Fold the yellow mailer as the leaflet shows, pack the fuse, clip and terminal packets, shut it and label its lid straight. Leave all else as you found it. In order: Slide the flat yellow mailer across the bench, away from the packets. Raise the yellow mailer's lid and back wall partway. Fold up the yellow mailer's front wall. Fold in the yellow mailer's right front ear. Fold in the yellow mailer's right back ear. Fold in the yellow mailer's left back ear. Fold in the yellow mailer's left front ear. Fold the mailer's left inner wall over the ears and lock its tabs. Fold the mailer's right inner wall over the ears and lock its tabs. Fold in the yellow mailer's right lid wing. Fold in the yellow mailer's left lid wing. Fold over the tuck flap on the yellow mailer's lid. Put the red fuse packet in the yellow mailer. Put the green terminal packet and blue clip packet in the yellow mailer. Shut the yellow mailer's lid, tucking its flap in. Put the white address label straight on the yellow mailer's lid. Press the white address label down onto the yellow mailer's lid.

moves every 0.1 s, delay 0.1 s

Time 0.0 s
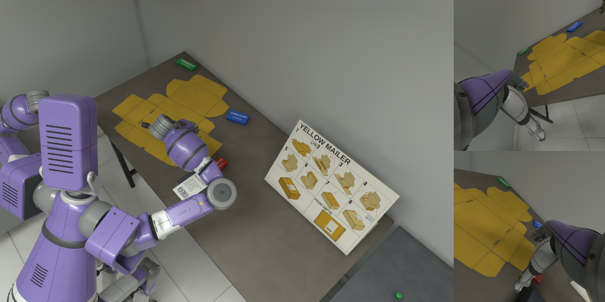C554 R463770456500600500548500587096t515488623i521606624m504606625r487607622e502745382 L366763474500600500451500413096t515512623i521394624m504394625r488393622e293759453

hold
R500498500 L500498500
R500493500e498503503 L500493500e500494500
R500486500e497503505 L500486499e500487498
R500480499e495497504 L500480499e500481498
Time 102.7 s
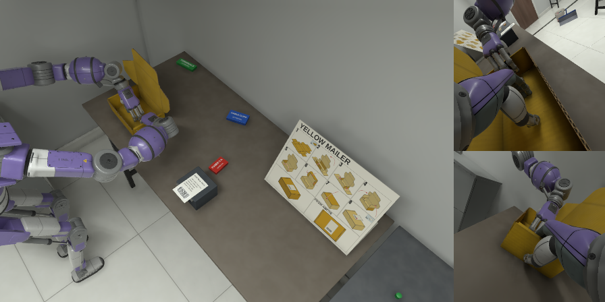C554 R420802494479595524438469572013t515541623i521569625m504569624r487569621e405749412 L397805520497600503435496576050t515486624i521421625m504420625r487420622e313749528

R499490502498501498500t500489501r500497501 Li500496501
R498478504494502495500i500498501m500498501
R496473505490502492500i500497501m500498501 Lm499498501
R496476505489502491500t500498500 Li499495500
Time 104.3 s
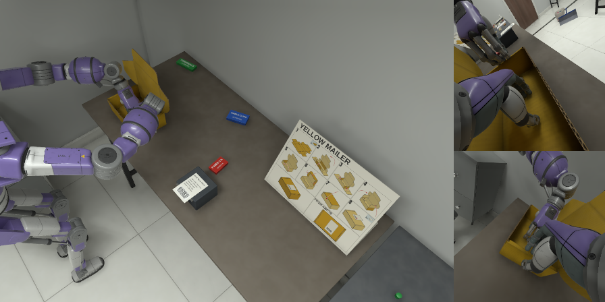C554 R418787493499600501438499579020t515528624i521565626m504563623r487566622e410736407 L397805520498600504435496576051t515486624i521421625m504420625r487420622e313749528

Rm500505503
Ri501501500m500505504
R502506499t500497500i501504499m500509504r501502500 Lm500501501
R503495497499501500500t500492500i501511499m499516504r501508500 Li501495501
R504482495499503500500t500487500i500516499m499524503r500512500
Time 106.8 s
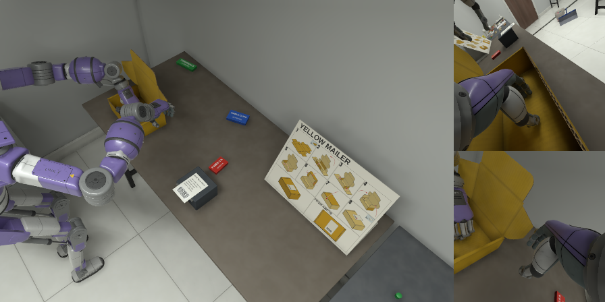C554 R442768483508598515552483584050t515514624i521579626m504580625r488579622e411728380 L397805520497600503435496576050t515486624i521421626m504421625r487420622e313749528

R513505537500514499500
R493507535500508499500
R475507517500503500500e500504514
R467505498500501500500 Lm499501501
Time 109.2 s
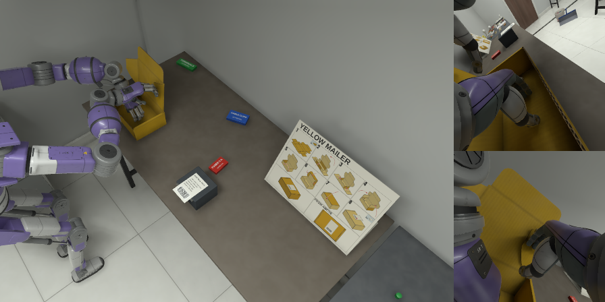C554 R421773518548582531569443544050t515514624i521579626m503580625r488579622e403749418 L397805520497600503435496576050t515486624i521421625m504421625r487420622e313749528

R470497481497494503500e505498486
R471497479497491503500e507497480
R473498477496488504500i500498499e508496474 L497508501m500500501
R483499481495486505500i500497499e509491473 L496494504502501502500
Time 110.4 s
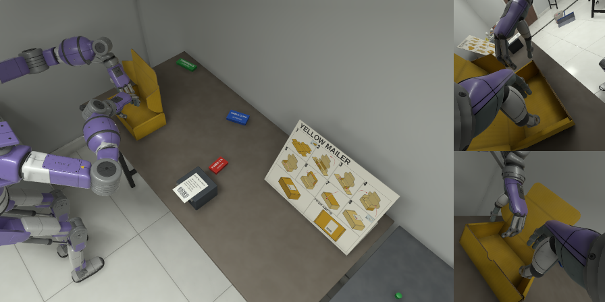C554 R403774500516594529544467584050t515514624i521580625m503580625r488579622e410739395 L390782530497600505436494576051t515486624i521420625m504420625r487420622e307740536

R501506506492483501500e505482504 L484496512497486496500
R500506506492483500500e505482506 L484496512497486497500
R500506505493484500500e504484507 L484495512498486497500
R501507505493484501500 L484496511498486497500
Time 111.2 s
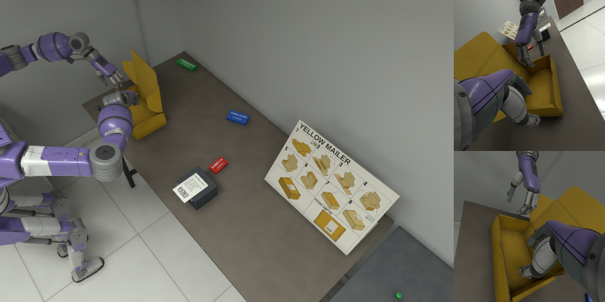C554 R403779504505599513498487599050t515514624i521580625m503580625r488579622e413727401 L376777539505600499411505545050t515486624i521421625m504420625r487420622e282742543

R500506505492484500500 L486495512498486497500
R500506506493483500500 L489494514499486497500
R500506506493483500500 L492494515499486498500
R499508506493484500500 L494493515500486498500
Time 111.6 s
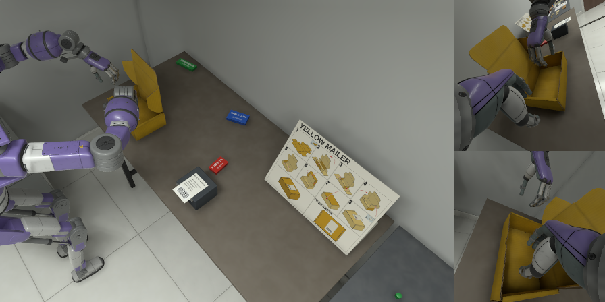C554 R403782507503600502472499596050t515514624i521580625m503580625r488579622e412726409 L370775546511599498403511522050t515486624i521421625m504420625r487420622e271741544

R499512506493485500500 L495492516500486498500
R496526507496490500500 L494492517500486498500
R494541508e492518516 L495493516500486498500
R495545506500500500500e492520511 L495493516500486498500
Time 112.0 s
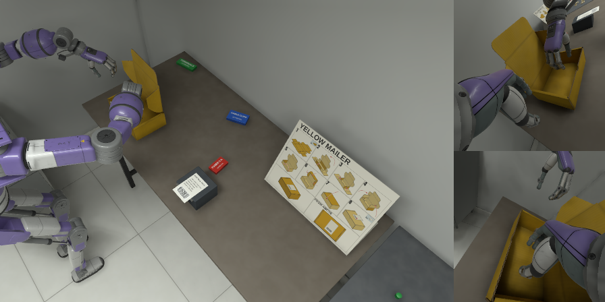C554 R402788509502600495456506589050t515514624i521580625m503580625r488579622e410729418 L369772552514599500401514505050t515486624i521421625m504420625r487420622e266739544

R498540503e492519507 L495492516500486498500
R499532500 L495492515500486498500
R500521500 L496493513500487499500
R500511500 L497496510500491499500
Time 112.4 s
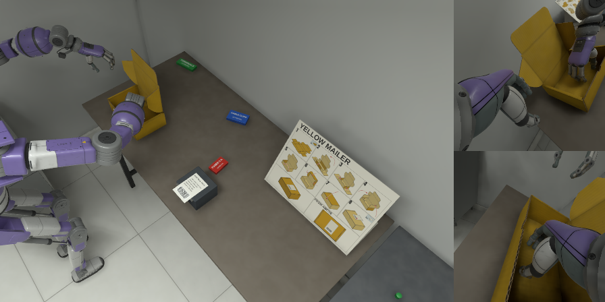C554 R401805511502600495456505589049t515514624i521579625m504579625r488579622e406737422 L366768559517599503403517482050t515486624i521421625m504420625r487420622e262737544

Ri499501501 L499498506
R501509498i499502501m501502501 L500501502500499500500
L501501501
Ri499504501
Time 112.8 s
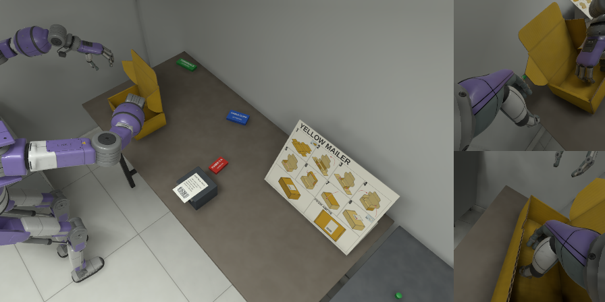C554 R400806511502600497455504589048t515514624i521577625m504578625r488579622e406738422 L366767561517598504405517476050t515486624i521421625m504420625r487420622e262737544

hold
Ri499505501m500502501
hold
Ri499506501
L502500502
Ri499506501m500502501
Ri499507501 L501501501
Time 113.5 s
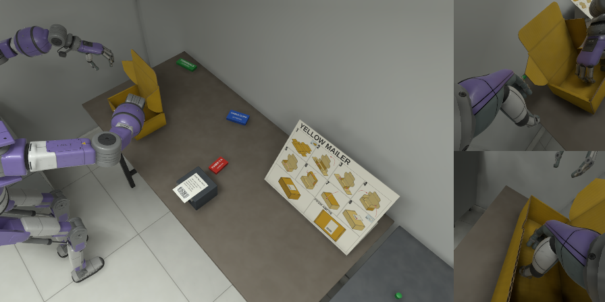C554 R400806511501600497455503589049t515514624i521577625m504579625r488579622e406738422 L366767561517598504404517476050t515486624i521421625m504420625r487420622e262737544

hold
Rm500502501
Ri499508501 L508501506500497500500
L524502516500491500500
Rm500502502 L537504524500487500500e541505502
Ri499509500 L541504527500485500500
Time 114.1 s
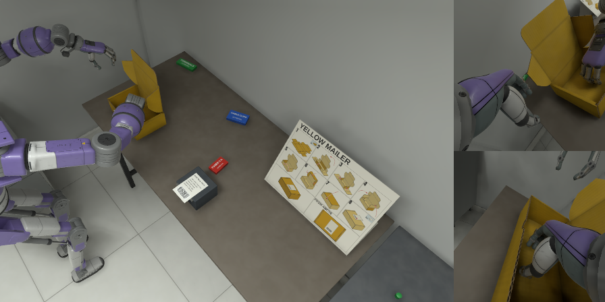C554 R400805511502600497455503589049t515514624i521578625m504580625r488579622e406738421 L370767564517598505406518471050t515486624i521421625m504420625r487420622e267738544

L539504517500487500500
L535506496501491500500
L523507479501494500500
Rm499503501 L501505470
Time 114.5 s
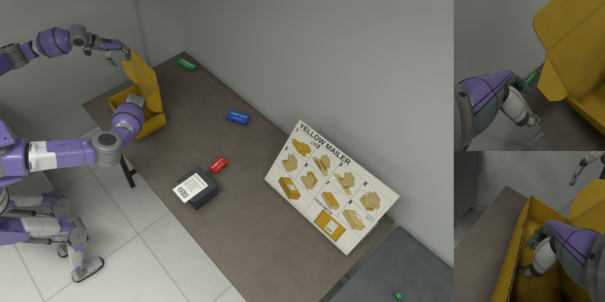C554 R400805511502600497455503589050t515514624i520580625m505579625r488579622e406738421 L386769569515599507413517455050t515486624i521421625m504420625r487420622e284740543

Ri500506501 L485505467501499499500
Ri500505501m499503501 L479506466502498497500
L485506467503496494500
Ri500504500 L496505470505494492500
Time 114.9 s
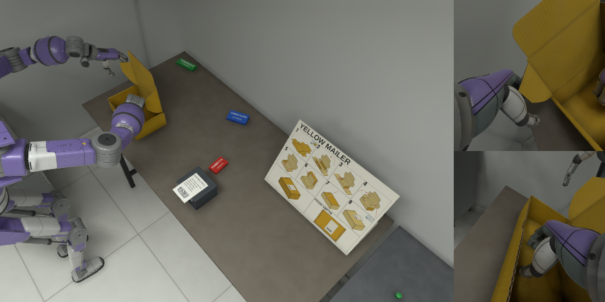C554 R400805511502600497455503589051t515514624i520581626m504579626r488579622e406738421 L382771556517598510415520451051t515486624i521421625m504420625r487420622e279744542

Ri501504500 L506504473507493490500e501516492
L515503477508492489500
Ri501503500 L522502480509491489500
L528501483509490489500
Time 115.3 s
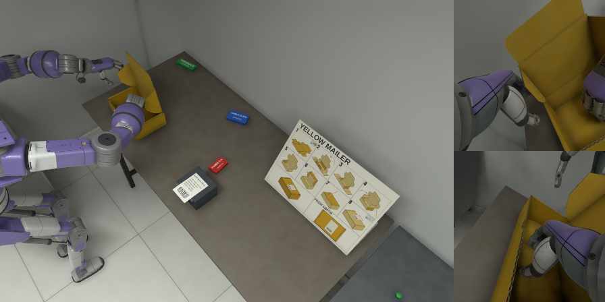C554 R400805511502600497455503589051t515514624i520581626m504579625r488579622e406738421 L382772546528594520423534446051t515486624i521420625m504420625r487420622e278751539

L534501486508491490500
Ri501503501 L537503492507493493500i501500501
Ri501502501 L536505499506495495500e533507485
L531506505504498496500e524501490
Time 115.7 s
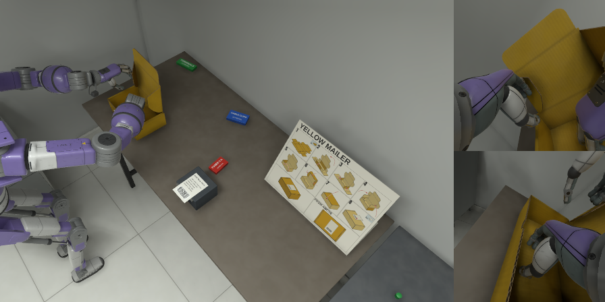C554 R401805511502600497456503590051t515514624i521581625m504580625r488579622e406738421 L396772540538585536439552441050t515486624i520422625m504420625r487420622e292760531

L518505501502500498500e512501495
Ri500501500 L498502489500502500500i501497500
L482499479499503502500
Ri500501500 L475497476498505503500i501497500
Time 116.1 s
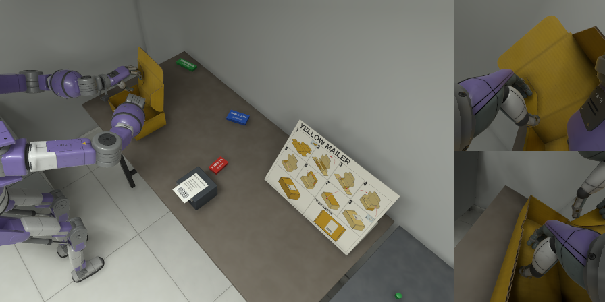C554 R401805511501600497456503590051t515514624i521581626m504580626r488579622e406738421 L403773539541583539441556442050t515486624i521422626m504420625r487420622e297761528

L474497476497508503500
Ri500500501 L474498479497510504500e475495511
L478498484498510504500i499500499
L486499491498507503500i499501499
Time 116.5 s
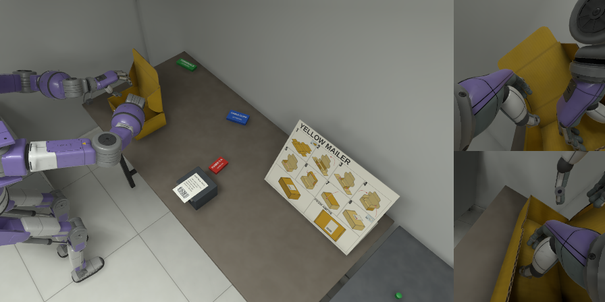C554 R401805511502600497456503590051t515514624i521581625m504580625r488579622e406738421 L392772528541585532433552447051t515486624i522420626m504420625r487420622e289762531

Rm500502500 L494500496i499501500
Ri500499500
hold
hold
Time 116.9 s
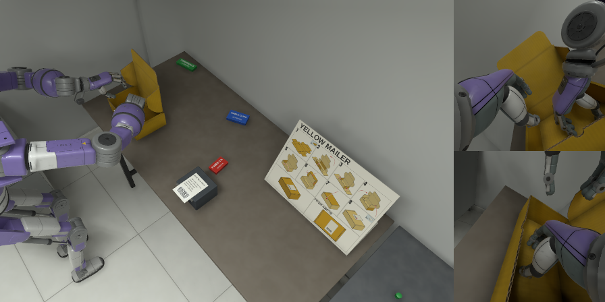C554 R401805511501600497456503590051t515514624i521580626m504580626r488579622e406738421 L388771525541587528429550450051t515486624i521420625m504420625r487420622e285760532

L501501501
Rm500501500
Ri500499499 L502491502501499500500t500495500i500505500m500505500r500505500
L504471506501497499500
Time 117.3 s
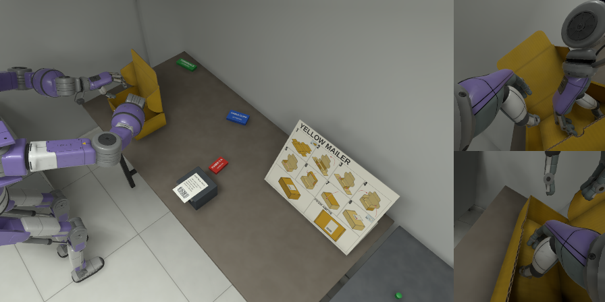C554 R400805511501600497456503590051t515514624i521580626m504580625r488579622e406738421 L388771525541587528429550450050t515486624i521421626m504420625r487420622e285760532

Rm500500501 L507455509501495498500t500495500i500506500m500505500r500505500e521483507
L510448511502494498500t500496500i500506500m500505500r500505500e527479507
Ri500498501 L514450514502493498500t500496500m500504500r500505500e530478504
L518454519501491499500t500496500e532477502
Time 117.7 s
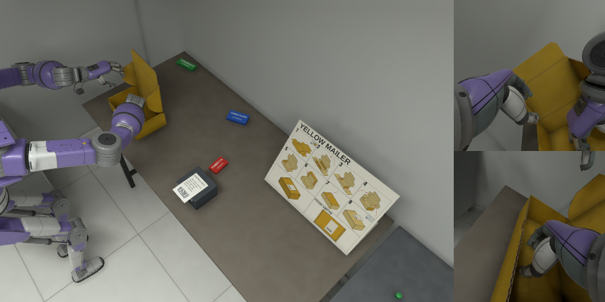C554 R400806512502600497456503590050t515514624i521580624m504580625r488579622e406738422 L391755529541585533433553447039t515481624i521427626m504426625r487426622e292755534

Ri500498501 L522457523501491499500t500492499i500505499m500502500
Ri500498501 L526460525501492499500t500499500i500500499
L529468526500495500500i500499500
L533482528500498500500t500502500
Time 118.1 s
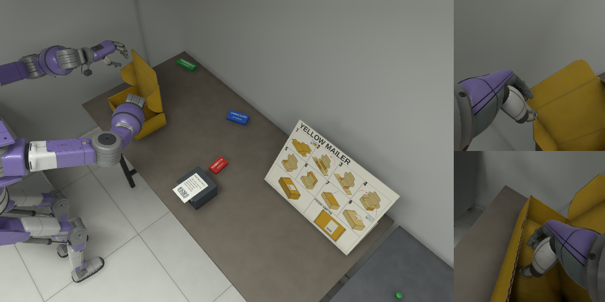C554 R400805512502600497456503590050t515514624i521580625m504580625r488579622e406738422 L399736538538584539441554440028t515475624i521432625m504430625r487429622e306745534

L529498524
Rm500500501 L516512513e503500498
L504518503e495506500
L499520500e493510500
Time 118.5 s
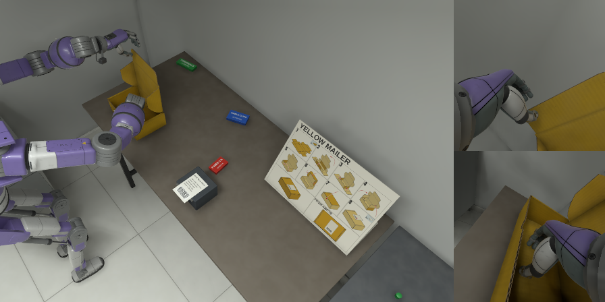C554 R400805512501600497456503590050t515514624i521579626m504580625r488579622e406738422 L410733546537584539442554439032t515477624i521430626m504430625r487429622e313740533

L499517500
L500510500
L501504500
hold
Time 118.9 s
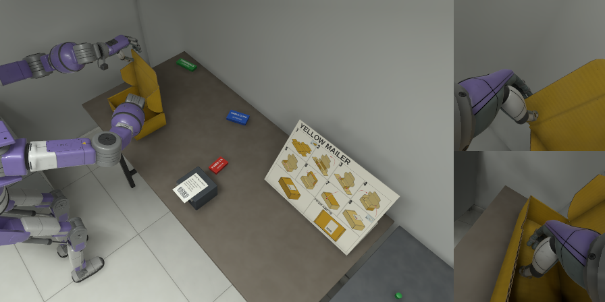C554 R400805512502600498456503590050t515514624i521579626m504579626r488579622e406738422 L409740546537584539442554439032t515477624i521430626m504430625r487429622e311743533

hold
hold
Rm501501500 Lt500496500i500506500m500505500r500505500
hold
Lt500496500i500506500m500505500r500505500
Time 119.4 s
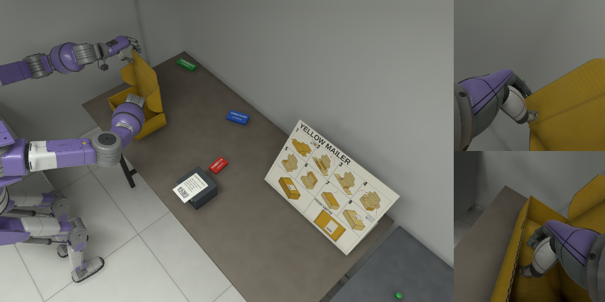C554 R400805512502600498456503590050t515514624i521579626m504579625r488579622e406738422 L410740546537584539442554439028t515475624i521432626m504432625r487432622e311744532

Lt500497500i500506500m500505500r500505500
Ri500498499 Lt500497500i500506500m500505500r500505500
Lt500497500i500506500m500505500r500505500
Lt500497501i500506500m500505500r500505500
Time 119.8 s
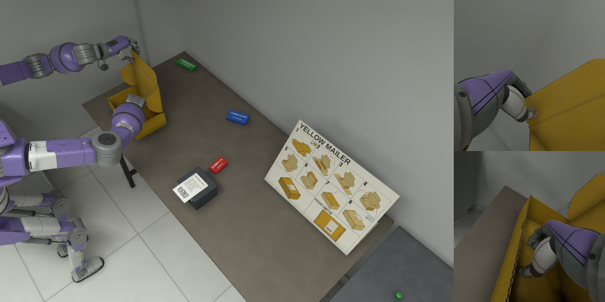C554 R400806512501600497456503590050t515514624i521580625m505580625r488579622e406738422 L410740546537584539442554439017t515471624i521440626m504439625r487438622e311744532

Ri500498500m499500501 Lt500496500i500506500m500505500r500505500
Ri500498501 Lt499496500i500507500m500505500r500505500
Lt499494500m500505500r500506500
Lt500499500i500503499m500505500r500500499
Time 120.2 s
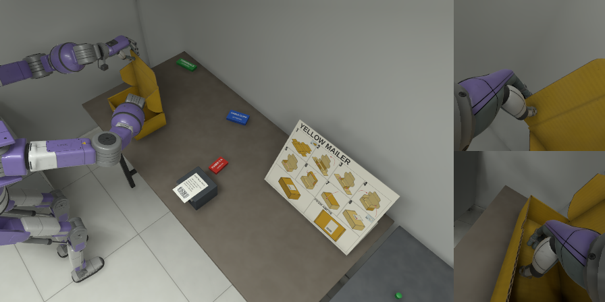C554 R400806512502600497456503590050t515514624i521580625m504580625r488579622e406738422 L410740546537584539442554439009t515468625i521446626m504444625r487442622e311743532

Lt501494499i500506498m500501500r500502499
L501502501t502486495i499510496m500501498r500502499
Lt503476491i499512495m500503497
Lt503474490i499511495r501502499
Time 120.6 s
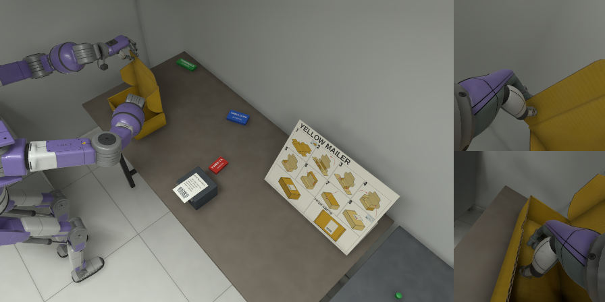C554 R400805512502600497456503590050t515514624i521579625m504580625r488579622e406738422 L409740546537584539442554439005t515469625i521450625m504448624r487446621e311743532

Lr501502499
L496503497503500497500t503477492
L486506488508500493500i499508497r500501500
L479511483512500489500
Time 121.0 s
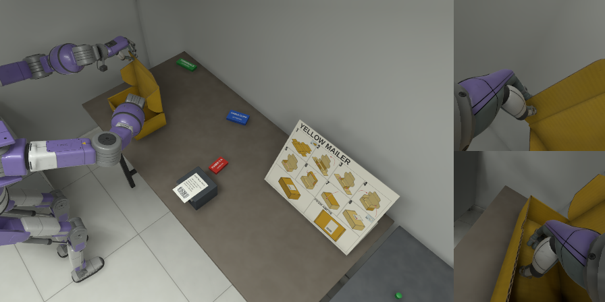C554 R400806512502600497456503590050t515514624i521579625m504579625r488579622e406738422 L409740546538583540443555439002t515468624i521452625m504450623r488447621e310744533

Ri501498501 L480517484514500488500t503477492i499507497
L485521488514500488500e474524498
L488524490513500488500t502481493i498509496m500504499r500504498e476522496
Ri501497500 L491525493513500488500e479521494
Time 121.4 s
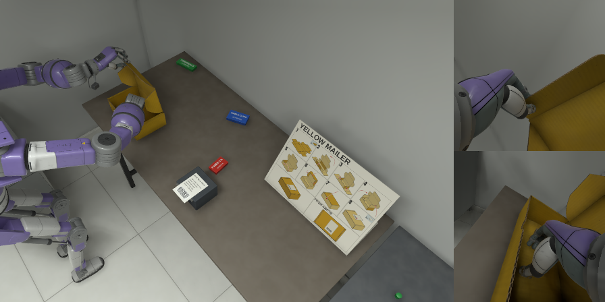C554 R400805511502600498456503590050t515514624i521580626m504580626r488579622e406738422 L401743539551567554454574451000t516463623i522451625m504448624r488446622e300754532

L494525495513500488500t502484494i499511495m500505497e482520492
L496525498513500488500
L498524499513500489500
L499522499512500489500t501483493r500501500
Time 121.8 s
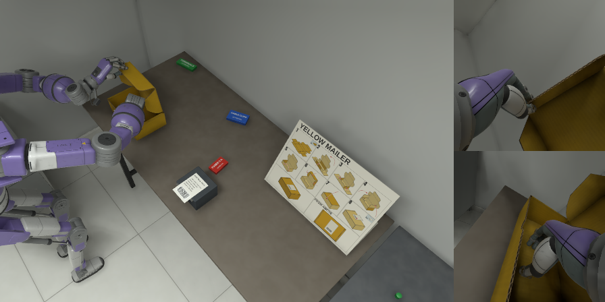C554 R400805512502600498456503590050t515514624i521579626m504579625r488579622e406738422 L397750537562543565471590469000t516463624i523450626m504449623r488448620e292761530

L501521500512500489500
L502520501512500489500
L503520502512500490500e506506492
L503520502512500490500t500484494m501506497e509505493
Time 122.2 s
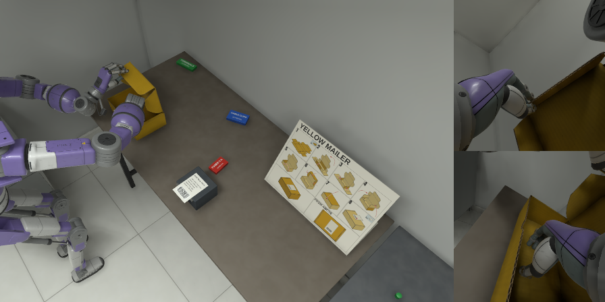C554 R400805512502600498456503590050t515514624i521579626m504579625r488579622e406738422 L397755536568518571489598486000t517462623i524448626m504447624r487448620e291767526

L504520502512500491500e511505491
L504518502509500493500
L503513501504500497500t499486494i496516493m500508496
L502510500501500500500
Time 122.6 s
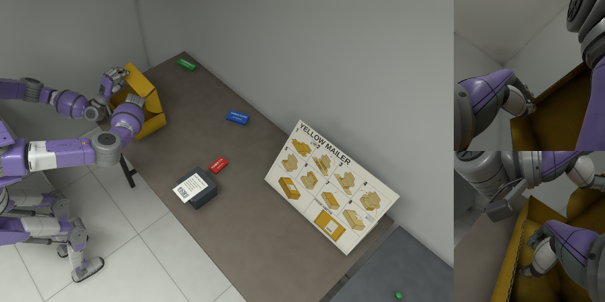C554 R400805512502600498456503590050t515514624i521579626m504579625r488579622e406738422 L398758537568495573504600503001t517461623i524446627m505446624r487448621e295768523

hold
hold
L503508501
Lt499486495i495517493m501509495
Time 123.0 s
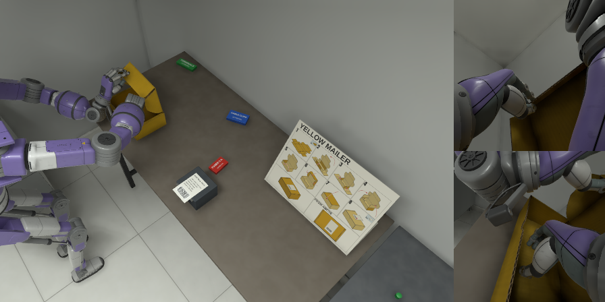C554 R400805512502600498456503590050t515514624i521579626m504579625r488579622e406738422 L398759537568494573505600504001t517462623i525446627m504447624r487448620e296768522

hold
Ri501497499
L503507500497500504500t500493497i499510496m500506497
L505508499494500507500t501499500i502502500m500501500
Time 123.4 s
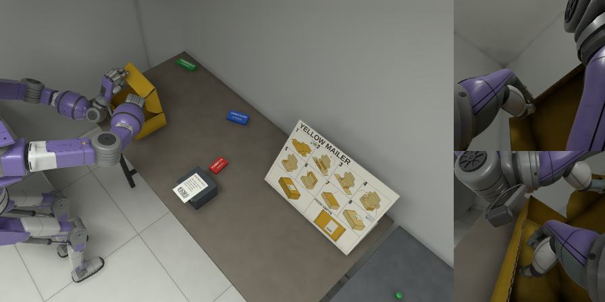C554 R400805511502600498456503590050t515514624i521580625m504579625r488579622e406738422 L398759537568494573505600504001t515462623i520445627m504446624r487448620e296768522

L507509498491500509500t502501500i502500500m500499500r500499500
Ri500498501 L508508500489500511500t502501500i501500499r500498500
Rm500501501 L508507501488501513500t501501500i501498500m500501499r500498500
L508508502487501513500t500501499i501500499m500501498r500497500
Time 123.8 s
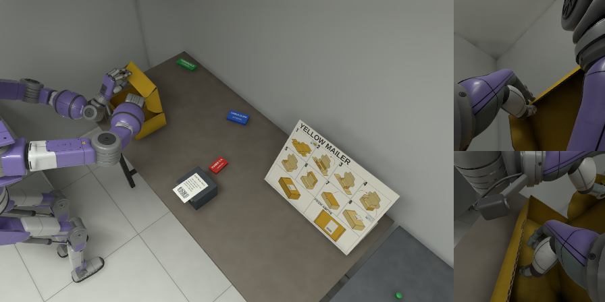C554 R400806512502600497456503590049t515514624i521578625m504579625r488579622e406738422 L400761537568510573493599492010t516466624i522440628m504441626r487447621e295769522

Ri500499501 L508509503487501513500t500506499i501493497m500495498r500490500
L509509504487501512500t499513499i500486495m500489498r500489500e501496504
L510508505488500512500t499520500i500480493m500482499r500485501e504494505
L512507508489500511500t499513501i499480494m501482499r500488501
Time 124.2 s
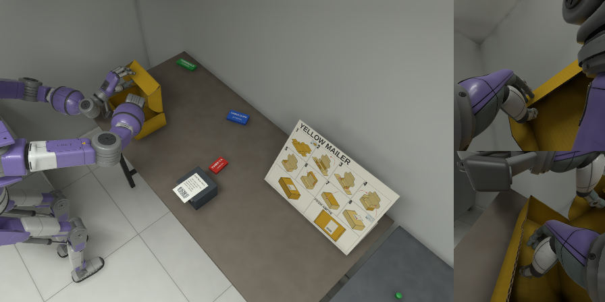C554 R400805511502600497456503590049t515514624i521579626m504579625r488579622e406738422 L402764538565534568477594475030t516475623i523429625m504431625r487437621e294768523

Ri500499500 L513506510489501510500t499505501i498493500m501488499r500488501
L514506511490501509500i498504502m500497500r500492500
L516506512491500508500t500498500i499508503m500504501r500494500
L517509514492500508500m500506502
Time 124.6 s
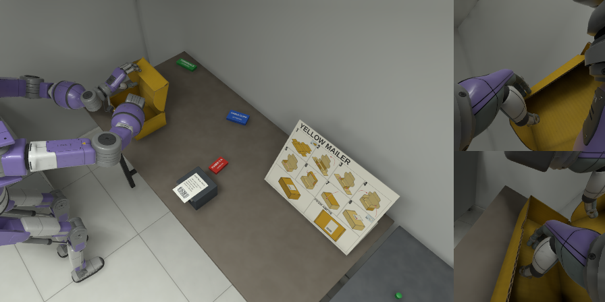C554 R400805511502600497456503590050t515514624i521579625m504579625r488579622e406738422 L407766541559552562465586462052t515484624i521418624m504417624r487423621e297765524

L517511514493500507500i500505501m500506501r501500500
Rm501501500 L517513514494500506500i500505501m500505501r500501500
Rm501501501 L510507508495500505500m500505500r500502500
Ri499500500 L494493495i499505500e497495506
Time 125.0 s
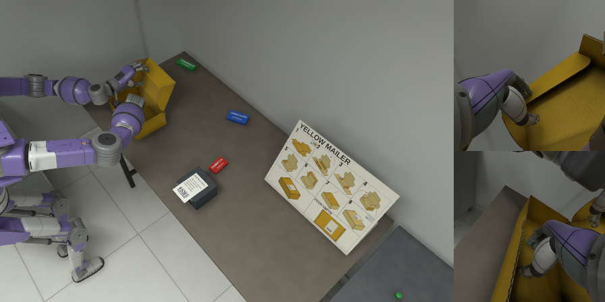C554 R400805511502600497456503590050t515514624i521579625m504580625r488579622e406738422 L414771546554562557457578455046t515483624i521421626m504423626r488422621e302763524

L481481485m500501500e488496509
L477476482499500501500m500499500e487497509
L480472484497500503500m500498500e492494508
L485467488495500505500i500499500m500498500e500489509
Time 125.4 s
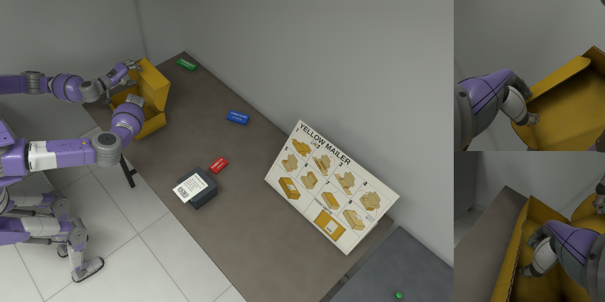C554 R400806511502600497456503590050t515514624i521579625m504579625r488579622e406738422 L406763540552565555455576453043t515483624i520426625m504425626r487423621e299761527

Ri499500501 L483464489493502507500i501498500e500485512
L474468487492505508500e491484515
L466471485492508508500i500498500e483483517
L465475485493508508500i500499500
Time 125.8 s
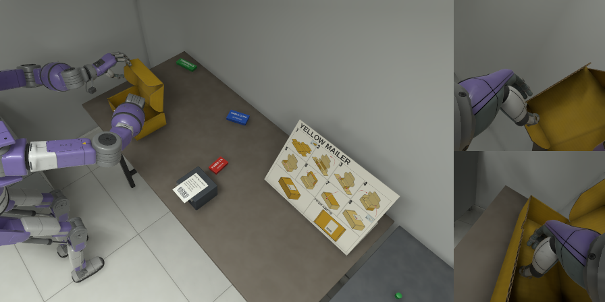C554 R400805511502600497456503590050t515514624i521579626m504580625r488579622e406738422 L396749534548575545446566448045t515483624i521424625m504423626r487423621e297756532

L473481488494507507500
L484488493
L494496498498502502500
hold
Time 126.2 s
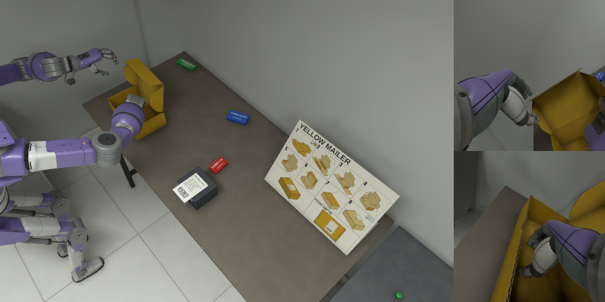C554 R400805511501600497456503590049t515514624i521579626m504579626r488579622e406738422 L386742529545581536437558449045t515483624i521423625m504423626r487423621e292751537

Ri499501500 L501500501
hold
Rm499500500
R502500496
R503480495i500501500
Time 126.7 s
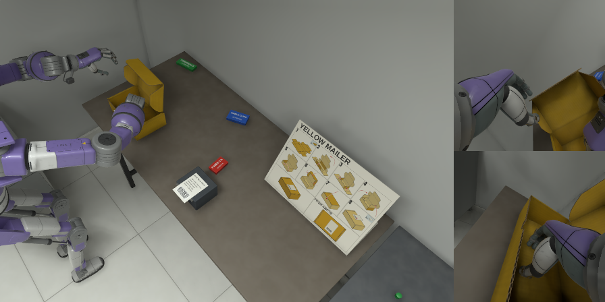C554 R400805511502600497455503589050t515514624i520579625m504580625r488579622e406738422 L386742529545582535436557449045t515483624i521423625m504423626r487423621e291751537

R502463497498503499500
R497460498498510499500e510471492
R491469497498515500500m501500500 L493498506
R490473497498518500500 L481495521500500501500e474490510
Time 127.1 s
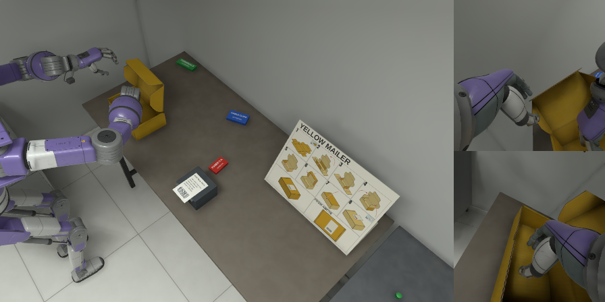C554 R400793510502600494464507593050t515514624i521580625m503580625r488579622e409731419 L386742530545582535436557449045t515483624i521423625m504423626r487423621e292751537

R491474495499518500500 L471491533499501502500
R495477489500518500500 L466490537
R501482479501518500500 L467491535498501502500
R508486467503518500500 L468491536499501502500
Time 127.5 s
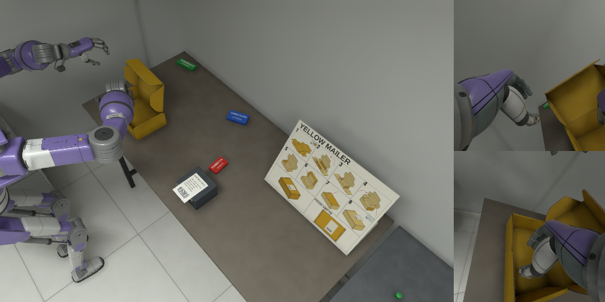C554 R397782506501600493489507599050t515514624i521580625m504580625r488579622e412722414 L374739543544583534434555449045t515483624i521423625m504423626r487423621e277746542

R513490458504518500500 L468490536499501502500e450475504
R515492455504518501500 L467490536499501501500
R517491459504517500500 L467489536499501501500
R522490468503517500500 L467491536498502502500
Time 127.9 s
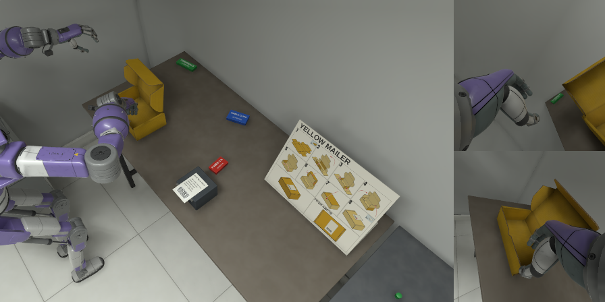C554 R403778489500600499516501599050t515514624i521580625m504580625r488579622e414719395 L360734558543585532432553449045t515483624i521423625m504423626r487423621e256736543

R527489475503517499500e496495471 L467491536
R529489477503518499500e496492474 L468491536499501502500
R529489477503518499500e495495476 L474491529
R530489477502518499500 L486495515
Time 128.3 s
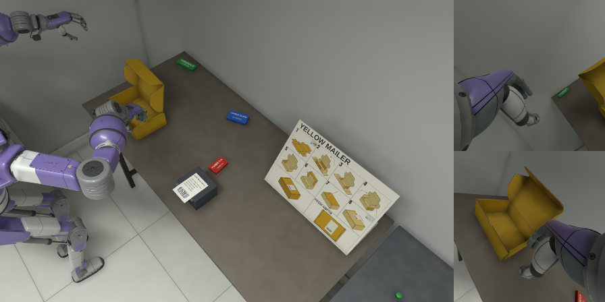C554 R414773478502600504540495591050t515514624i521580625m504580625r488579622e412718380 L347730573541587529429550450045t515483624i521423625m504423626r487423621e239724540

R529483478504515498500
R529475478506510495500 L500502501
R527466478508506493500
R527462477510506492500
